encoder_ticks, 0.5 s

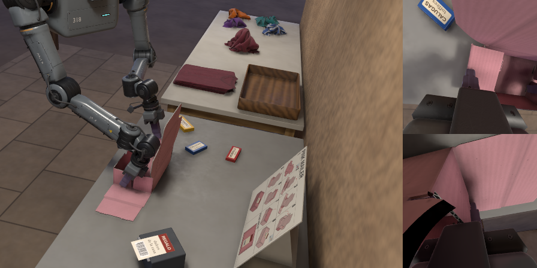R joints 19 -5 -18 56 -5 -100 -1, 427 -131 24, -38 -17 -91, 40 -92 0, 7. L joints -1 17 -54 106 65 -83 16, 353 120 99, 28 9 -96, 42 -91 4, 0. Torso joints 576. Base. Camera 1333 -995 1013, -48 71 -51, 78 62 12
2269,1993,1846,2686,1993,905,2041,7,2041,2245,1429,3258,2786,1107,2230,0,576,0,0,2048

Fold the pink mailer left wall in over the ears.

2267,1993,1844,2675,1994,917,2043,0,2146,2139,1396,3113,2771,1023,2253,0,575,0,0,2048
